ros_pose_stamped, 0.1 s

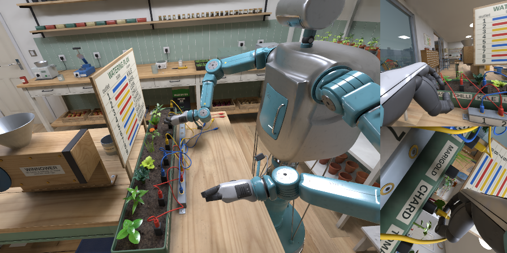R 612 -216 137, 65 -74 -18, 76 65 7, 5, tips 17 33 105, 18 61 107, 6 45 63. L 443 334 171, 63 -43 -65, -76 -50 -41, 12, tips 17 -28 106, 17 -66 108, 6 -44 74. Base. Camera 481 696 652, 1 -84 -54, -100 3 -7
right_pose: {position: {x: 0.6122, y: -0.2161, z: 0.1371}, orientation: {x: 0.344, y: 0.688, z: -0.242, w: 0.592}}
right_gripper: {position: 0.0049}
right_thumb: {thumb_x: 0.0174, thumb_y: 0.0331, thumb_z: 0.1051}
right_index: {index_x: 0.0180, index_y: 0.0611, index_z: 0.1073}
right_middle: {middle_x: 0.0065, middle_y: 0.0451, middle_z: 0.0629}
left_pose: {position: {x: 0.4429, y: 0.3338, z: 0.1707}, orientation: {x: 0.758, y: -0.499, z: 0.420, w: 0.007}}
left_gripper: {position: 0.0120}
left_thumb: {thumb_x: 0.0172, thumb_y: -0.0279, thumb_z: 0.1063}
left_index: {index_x: 0.0174, index_y: -0.0657, index_z: 0.1077}
left_middle: {middle_x: 0.0060, middle_y: -0.0439, middle_z: 0.0739}
base: {forward: 0.0000, left: 0.0000, turn_left: 0.000}

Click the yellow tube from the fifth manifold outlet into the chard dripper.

right_pose: {position: {x: 0.6113, y: -0.2133, z: 0.1454}, orientation: {x: 0.317, y: 0.673, z: -0.266, w: 0.613}}
right_gripper: {position: 0.0098}
right_thumb: {thumb_x: 0.0174, thumb_y: 0.0291, thumb_z: 0.1051}
right_index: {index_x: 0.0181, index_y: 0.0633, index_z: 0.1068}
right_middle: {middle_x: 0.0065, middle_y: 0.0451, middle_z: 0.0630}
left_pose: {position: {x: 0.4432, y: 0.3340, z: 0.1704}, orientation: {x: 0.758, y: -0.499, z: 0.420, w: 0.007}}
left_gripper: {position: 0.0124}
left_thumb: {thumb_x: 0.0168, thumb_y: -0.0273, thumb_z: 0.1064}
left_index: {index_x: 0.0171, index_y: -0.0657, index_z: 0.1076}
left_middle: {middle_x: 0.0057, middle_y: -0.0440, middle_z: 0.0732}
base: {forward: 0.0000, left: 0.0003, turn_left: 0.000}
